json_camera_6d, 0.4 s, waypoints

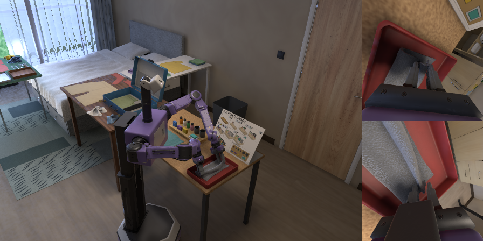R 143 372 2009, 25 97 8, 31 0 -95, 24. L 307 305 2122, 37 91 18, 76 -18 -62, 24. Base. Camera 2207, 1 -86 -51
{"right": {"position": [0.143, 0.372, 2.009], "rotation": [0.917, -0.261, 0.301, 0.313, 0.004, -0.950], "gripper": 0.024}, "left": {"position": [0.307, 0.305, 2.122], "rotation": [0.536, -0.363, 0.762, 0.761, -0.183, -0.623], "gripper": 0.024}, "base": [0.000, 0.000, 0.000]}

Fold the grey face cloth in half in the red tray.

{"right": {"position": [0.144, 0.371, 2.006], "rotation": [0.917, -0.260, 0.301, 0.313, 0.003, -0.950], "gripper": 0.024}, "left": {"position": [0.308, 0.303, 2.120], "rotation": [0.537, -0.363, 0.762, 0.760, -0.183, -0.623], "gripper": 0.024}, "base": [0.000, 0.000, 0.000]}
